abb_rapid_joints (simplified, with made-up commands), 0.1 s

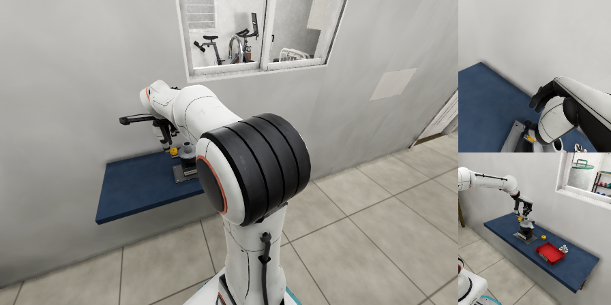R joints 6 1 104 -23 45 6, 643 -72 151, 0 -1 -100, 95 -30 1, 35, tips 27 43 175, 34 99 178, 9 99 177, -14 57 94, -31 56 84. Torso joints 336. Base. Camera 8 103 613, 60 -49 -64, -63 -78 0
MoveAbsJ [6.4,0.7,104.1,-23.2,45.2,6.0], v10, fine, tool0;
g_MoveTo 35.1;
Set_thumb [26.5,42.8,175.0];
Set_index [33.9,99.4,178.1];
Set_middle [9.0,99.0,177.4];
Set_ring [-14.2,57.4,93.7];
Set_little [-30.6,55.8,84.3];
Set_torso [336.3];
Set_base [0.0,0.0,0.0];

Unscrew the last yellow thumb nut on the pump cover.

MoveAbsJ [10.2,-1.3,106.6,-10.4,43.4,-13.4], v600, fine, tool0;
g_MoveTo 46.4;
Set_thumb [24.5,30.8,177.0];
Set_index [33.9,99.8,178.1];
Set_ring [-14.2,57.5,93.9];
Set_little [-29.8,55.8,83.7];
Set_base [-0.2,0.2,0.0];
